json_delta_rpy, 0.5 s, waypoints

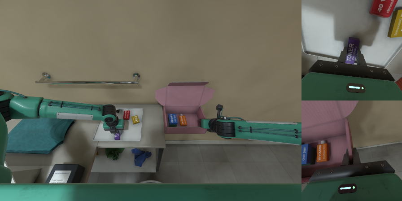R 516 -332 84, 66 0 -75, 0 -100 0, 9. L 469 211 21, 0 0 -100, 6 -100 0, 29. Base. Head 0 47. Camera 135 -1 684, 68 0 -73, 0 -100 0

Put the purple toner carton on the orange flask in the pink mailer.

{"right": {"position": {"x": -0.4, "y": 0.4, "z": 1.0}, "rotation": {"roll": 0.5, "pitch": -0.2, "yaw": 0.0}, "grip": 0.00}, "left": {"position": {"x": 3.3, "y": -12.7, "z": 53.7}, "rotation": {"roll": 0.0, "pitch": -0.2, "yaw": 0.0}, "grip": 0.18}, "base": {"forward": 0.1, "left": 0.0, "turn_left": 0.0}}
